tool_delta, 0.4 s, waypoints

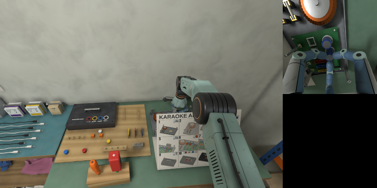R 237 703 614, 1 100 -1, 59 0 81, 19, tips 0 -17 132, 14 8 133, -16 9 132. Base. Camera 762, 0 66 75, 100 0 0

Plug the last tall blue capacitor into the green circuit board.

R500500516500500500485t500522481i472484471m528484471 B500500500
